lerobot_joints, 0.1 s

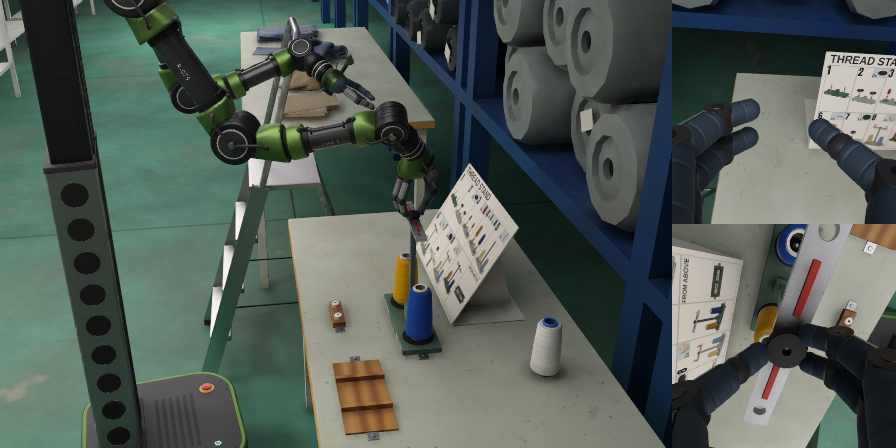R joints 21 24 78 22 -70 144, 643 -394 1054, -2 0 -100, -97 -23 2, 20, tips 0 -19 144, 12 19 146, -12 18 146. L joints 0 12 98 54 -73 57, 696 113 1164, 80 -18 -57, -22 -98 0, 36, tips 0 27 146, 12 -26 146, -12 -26 147. Torso joints 830. Base. Camera 44 -1885 1802, 24 87 -44, 96 -27 -2
{"right_j1.pos": 20.9, "right_j2.pos": 23.8, "right_j3.pos": 78.5, "right_j4.pos": 22.3, "right_j5.pos": -69.8, "right_j6.pos": 144.4, "right_grip.pos": 16, "right_thumb_x.pos": 0.0, "right_thumb_y.pos": -18.8, "right_thumb_z.pos": 144.3, "right_index_x.pos": 11.5, "right_index_y.pos": 18.7, "right_index_z.pos": 146.3, "right_middle_x.pos": -11.5, "right_middle_y.pos": 17.6, "right_middle_z.pos": 146.2, "left_j1.pos": 0.4, "left_j2.pos": 11.9, "left_j3.pos": 97.8, "left_j4.pos": 53.8, "left_j5.pos": -72.8, "left_j6.pos": 56.7, "left_grip.pos": 28, "left_thumb_x.pos": 0.0, "left_thumb_y.pos": 26.9, "left_thumb_z.pos": 145.5, "left_index_x.pos": 11.5, "left_index_y.pos": -25.5, "left_index_z.pos": 146.3, "left_middle_x.pos": -11.5, "left_middle_y.pos": -26.0, "left_middle_z.pos": 146.7, "t1.pos": 829.8, "forward.pos": 0.0, "left.pos": 0.0, "turn_left.pos": 0.0}

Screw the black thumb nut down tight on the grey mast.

{"right_j1.pos": 18.4, "right_j2.pos": 22.0, "right_j3.pos": 81.3, "right_j4.pos": 8.0, "right_j5.pos": -64.1, "right_j6.pos": 168.0, "right_grip.pos": 4, "right_thumb_x.pos": 0.0, "right_thumb_y.pos": -4.8, "right_thumb_z.pos": 139.3, "right_index_x.pos": 11.5, "right_index_y.pos": 5.7, "right_index_z.pos": 142.3, "right_middle_x.pos": -11.5, "right_middle_y.pos": 6.7, "right_middle_z.pos": 142.1, "left_j1.pos": 0.4, "left_j2.pos": 11.9, "left_j3.pos": 97.7, "left_j4.pos": 53.8, "left_j5.pos": -72.8, "left_j6.pos": 56.7, "left_grip.pos": 28, "left_thumb_x.pos": 0.0, "left_thumb_y.pos": 26.9, "left_thumb_z.pos": 145.5, "left_index_x.pos": 11.5, "left_index_y.pos": -25.7, "left_index_z.pos": 146.3, "left_middle_x.pos": -11.5, "left_middle_y.pos": -26.1, "left_middle_z.pos": 146.6, "t1.pos": 829.8, "forward.pos": 0.1, "left.pos": 0.0, "turn_left.pos": 0.0}
